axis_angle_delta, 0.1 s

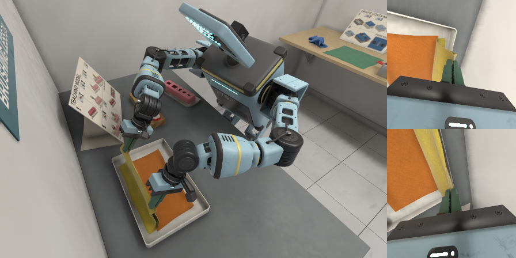R 702 -26 128, 54 -10 -83, 82 -15 55, 2. L 748 232 128, 54 -10 -84, 82 -15 55, 3. Base. Camera 867 520 751, -50 -52 -70, -75 66 4

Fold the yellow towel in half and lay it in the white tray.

right position: -2.6 0.4 -3.1; rotation: 0.17 0.98 0.00 3.2; gripper: 0.5
left position: -2.6 0.5 -3.1; rotation: 0.17 0.98 0.00 3.2; gripper: 0.5
